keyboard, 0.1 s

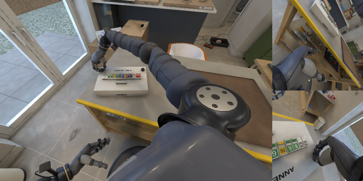R -239 466 540, 1 100 0, -79 1 -61, 17, tips 17 29 125, 24 60 125, 6 62 125, -9 40 59, -21 39 54. L -134 522 55, 98 18 9, 16 -42 -89, 96, tips 15 12 123, 21 -106 124, 4 -106 125, -13 -107 122, -28 -104 102. Base. Head -43 53. Camera 545, 0 80 61, 100 0 0

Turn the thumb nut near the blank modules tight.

R> e8 x15 little 0 1 -1
